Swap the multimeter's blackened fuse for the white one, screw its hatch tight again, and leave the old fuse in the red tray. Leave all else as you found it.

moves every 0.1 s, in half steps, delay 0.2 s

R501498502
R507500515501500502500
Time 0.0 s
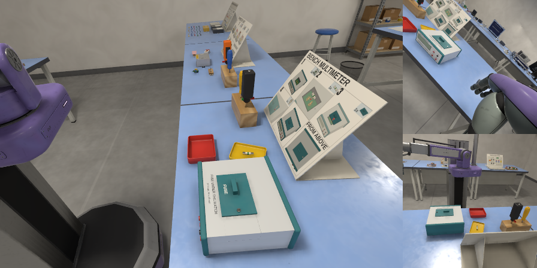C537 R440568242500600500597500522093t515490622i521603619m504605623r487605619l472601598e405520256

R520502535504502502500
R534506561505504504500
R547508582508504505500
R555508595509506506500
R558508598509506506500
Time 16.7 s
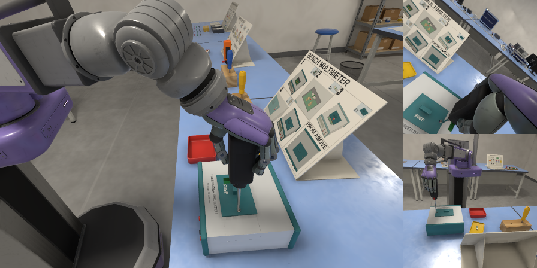C537 R513563315497600502600503502036t515522622i520572623m504573623r487568620l473568608e464515321

R498498501
R500502504
R502504506501500502500
R504506507
R503504505
R499504503
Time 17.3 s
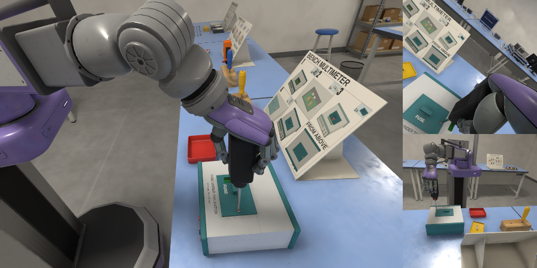C537 R513564316496600502600504502036t515522622i520572623m504573623r487568620l473568608e465516322

R498504501
R497506499
R500504500t504539483
R498494501
R498494501
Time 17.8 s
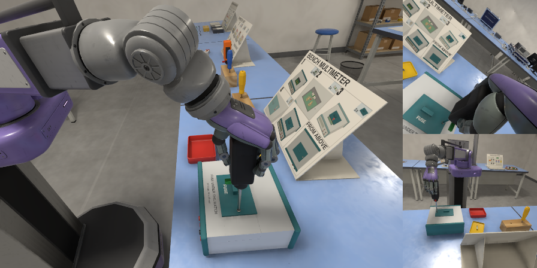C537 R514566317496600502600504502036t515522622i520572623m504573623r487568620l473568608e465517322

hold
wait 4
R497500499
R497504499
R498508501
R498508501
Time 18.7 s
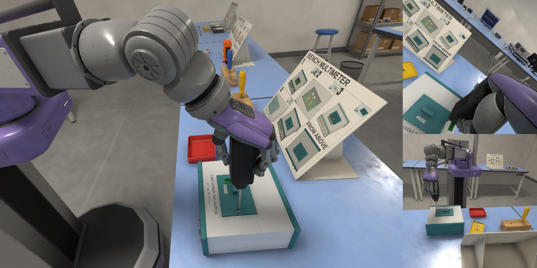C537 R514566317496600502600504502036t515522622i520572623m504573623r487568619l473568608e465518322

hold
hold
hold
hold
hold
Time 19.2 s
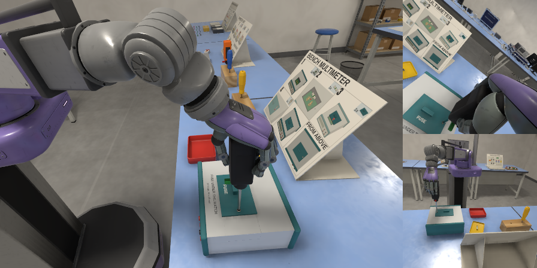C537 R514566317497600502600503501036t516522622i520572623m504572623r487567619l473568608e465518322

hold
R500506500
hold
Rt502539482m500489497
R499508498
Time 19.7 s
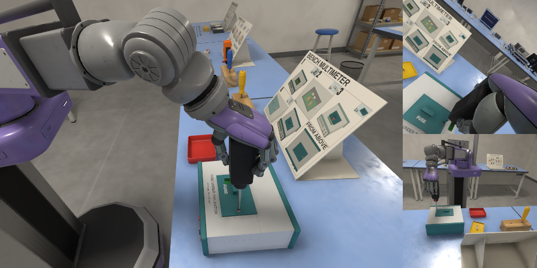C537 R514566317497600502600503501035t516522622i520572623m504572622r487567619l473568608e465518322

hold
hold
hold
R498506501
hold
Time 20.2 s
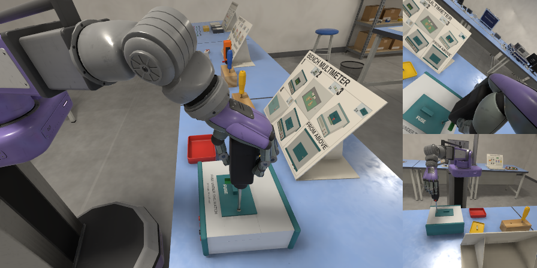C537 R514565317497600502600503501035t516522622i520572623m503572623r487567619l473568608e465517322

R500508500
hold
hold
hold
Rt501539483m501489497r501496499
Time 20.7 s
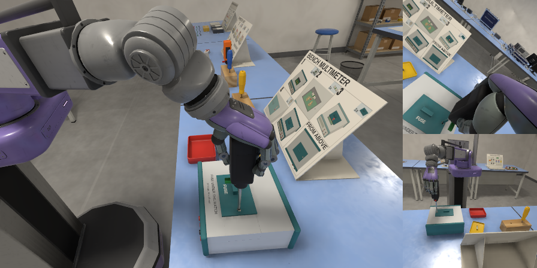C537 R514565317497600502600503501035t516522622i520572623m503572623r487567619l473568608e465517322

hold
R497508499
hold
R500508500
R500508500
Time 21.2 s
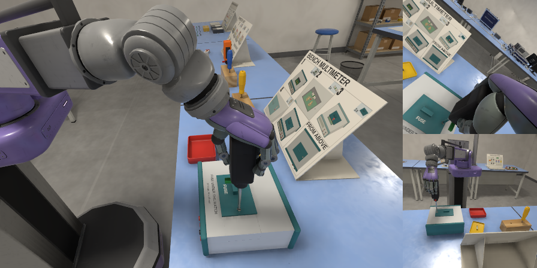C537 R514565317497600502600503501035t515522622i520572623m504573623r487568619l473568608e465517322

hold
hold
hold
R500508500
hold
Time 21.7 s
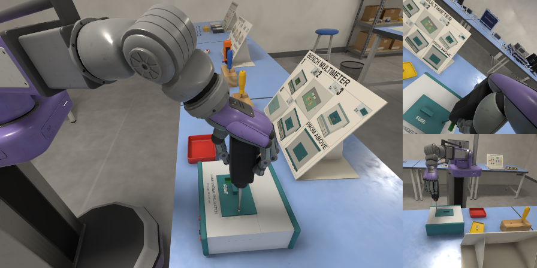C537 R514565317497600502600503501035t515522622i520572623m504573623r487568619l473568608e465517322

hold
hold
hold
hold
hold
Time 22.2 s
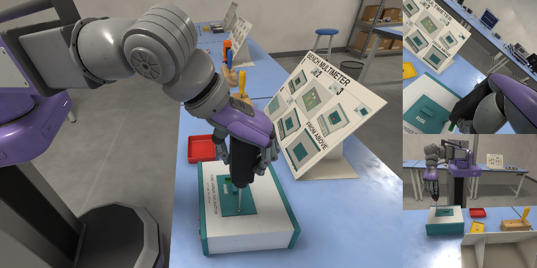C537 R514565317497600502600503501036t515522622i520572623m504573623r487568619l473568608e465517322

hold
R497506499
hold
R497508499
R500508500
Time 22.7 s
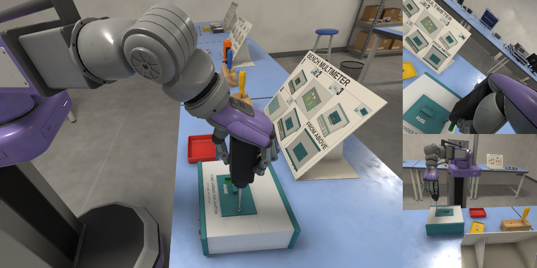C537 R514565317497600502600503501036t515522622i520572623m504573623r487568619l473568608e465517322

hold
hold
hold
hold
hold
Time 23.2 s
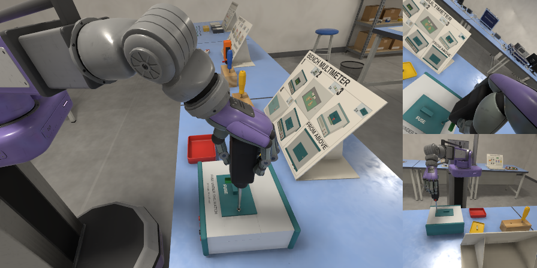C537 R514565317497600502600503501036t515522622i520572623m504573623r487568619l473568608e465517322

hold
R498498501499500503500
R498484501
R500470500501498502500
R500458504
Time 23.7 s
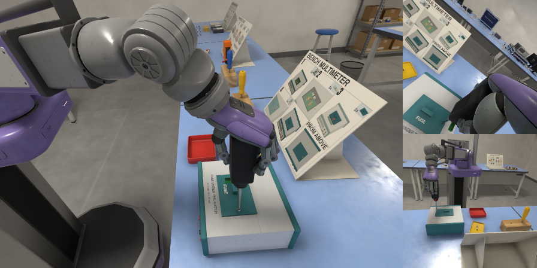C537 R514564317496600502600504501036t514522622i520572623m504573623r487568619l473568608e466516322

R506462536500498500500
R514472571498498501500
R519486597
R521494608500498500500
R521502612
